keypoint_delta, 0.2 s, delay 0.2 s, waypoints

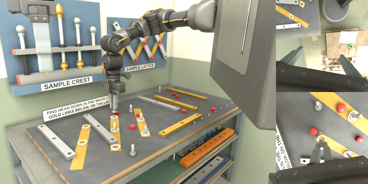R -109 351 897, 0 100 0, 79 0 -61, 10. L -169 56 374, 0 100 0, 41 0 -91, 110. Camera 433, 0 30 95, 100 -1 0

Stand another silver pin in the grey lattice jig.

R500522500508500494492500506 L501499501499501499500501499
